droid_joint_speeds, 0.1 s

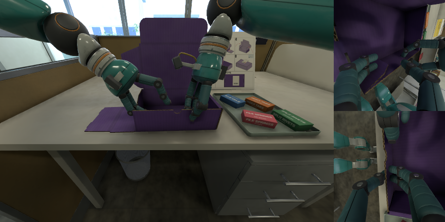R joints 75 43 -49 99 83 -94 65, 441 -69 56, -21 21 -95, 98 4 -21, 0, tips 0 -9 145, 12 5 145, -12 6 145. L joints 99 63 -98 107 126 -25 120, 456 27 68, -2 -71 -70, -8 -70 71, 51, tips 0 34 145, 12 -33 147, -12 -35 147. Torso joints 420. Base. Head 0 32. Camera 190 0 223, 85 0 -53, 0 -100 0

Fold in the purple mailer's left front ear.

[0.00, 0.00, 0.00, 0.00, 0.00, 0.00, 0.01, 1.00, 0.000, 0.000, 0.000, 0.000, 0.000, 0.000, 0.000, 0.000, 0.000, -0.15, 0.01, 0.22, -0.24, 0.15, -0.24, -0.24, 0.61, 0.000, 0.000, 0.000, 0.000, 0.000, 0.000, 0.000, 0.013, 0.002, 0.000, 0.000, 0.000, 0.00, 0.00, 0.00]
